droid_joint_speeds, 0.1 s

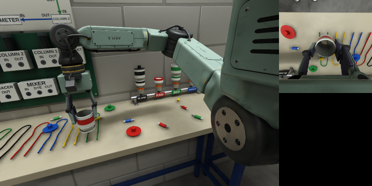R joints 13 110 -79 109 -67 93 -81, 540 319 101, 0 1 -100, 2 100 1, 54. Torso joints 613. Base. Camera 109 229 316, 91 -24 -35, -28 -96 -7

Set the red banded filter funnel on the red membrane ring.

[0.58, -0.03, 0.25, 0.13, 0.08, 0.18, -0.37, 0.56, 0.000, 0.000, 0.000, 0.00]
